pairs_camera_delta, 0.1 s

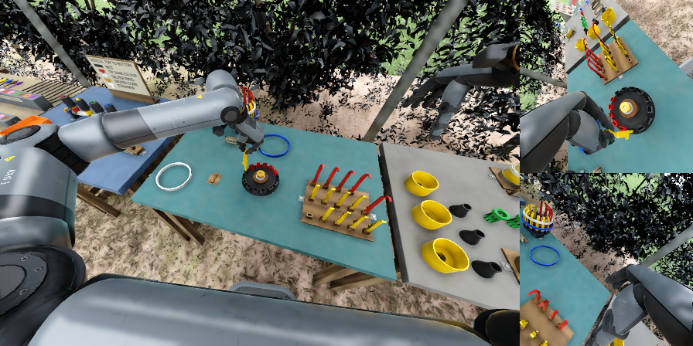R 377 -130 400, 0 61 79, 11 -79 61, 96, tips 17 -13 122, 29 106 123, 6 107 125, -18 107 121. L -46 -81 595, -30 43 85, -95 -15 -26, 0, tips 16 -38 123, 24 -53 125, 6 -45 63, -14 -43 57. Base. Camera 618, 0 -61 -79

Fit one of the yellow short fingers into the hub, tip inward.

R: position x=+0 y=+0 z=+0 thumb thumb_x=+0 thumb_y=+0 thumb_z=+0 | L: position x=+0 y=+3 z=+3 rotation rx=+0.0 ry=+0.1 rz=+0.0 thumb thumb_x=+3 thumb_y=-9 thumb_z=-3 index index_x=-1 index_y=+9 index_z=-3 middle middle_x=+0 middle_y=+0 middle_z=+0 ring ring_x=+0 ring_y=+0 ring_z=+0 | base forward=+0 left=+0 turn_left=+0.0
